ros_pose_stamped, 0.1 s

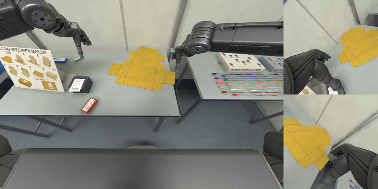R 530 -170 1074, 0 0 -100, 100 1 0, 81, tips 13 -10 103, 17 86 105, 3 89 105, -11 90 102, -24 88 86. L 530 258 1150, 1 1 -100, -100 2 -1, 81, tips 13 10 103, 18 -89 104, 3 -90 105, -11 -90 102, -24 -88 86. Base. Head 0 57. Camera 123 1 1413, 54 0 -84, 0 -100 0
right_pose: {position: {x: 0.5300, y: -0.1700, z: 1.0745}, orientation: {x: 0.704, y: 0.711, z: -0.002, w: 0.001}}
right_gripper: {position: 0.0806}
right_thumb: {thumb_x: 0.0131, thumb_y: -0.0103, thumb_z: 0.1033}
right_index: {index_x: 0.0173, index_y: 0.0858, index_z: 0.1053}
right_middle: {middle_x: 0.0028, middle_y: 0.0892, middle_z: 0.1054}
right_ring: {ring_x: -0.0107, ring_y: 0.0898, ring_z: 0.1025}
right_little: {little_x: -0.0235, little_y: 0.0880, little_z: 0.0856}
left_pose: {position: {x: 0.5300, y: 0.2581, z: 1.1504}, orientation: {x: -0.700, y: 0.714, z: 0.000, w: 0.004}}
left_gripper: {position: 0.0806}
left_thumb: {thumb_x: 0.0127, thumb_y: 0.0104, thumb_z: 0.1033}
left_index: {index_x: 0.0177, index_y: -0.0891, index_z: 0.1042}
left_middle: {middle_x: 0.0033, middle_y: -0.0896, middle_z: 0.1052}
left_ring: {ring_x: -0.0105, ring_y: -0.0901, ring_z: 0.1021}
left_little: {little_x: -0.0237, little_y: -0.0879, little_z: 0.0857}
base: {forward: 0.0000, left: 0.0000, turn_left: 0.000}
head: {pan: 0.005, tilt: 1.003}

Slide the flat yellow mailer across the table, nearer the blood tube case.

right_pose: {position: {x: 0.5302, y: -0.1702, z: 1.0744}, orientation: {x: 0.704, y: 0.711, z: -0.002, w: 0.001}}
right_thumb: {thumb_x: 0.0131, thumb_y: -0.0106, thumb_z: 0.1035}
right_index: {index_x: 0.0175, index_y: 0.0885, index_z: 0.1050}
right_middle: {middle_x: 0.0029, middle_y: 0.0894, middle_z: 0.1054}
right_ring: {ring_x: -0.0106, ring_y: 0.0892, ring_z: 0.1024}
right_little: {little_x: -0.0234, little_y: 0.0876, little_z: 0.0856}
left_pose: {position: {x: 0.5487, y: 0.2417, z: 1.1407}, orientation: {x: -0.665, y: 0.747, z: -0.003, w: 0.019}}
base: {forward: 0.0000, left: 0.0001, turn_left: -0.001}
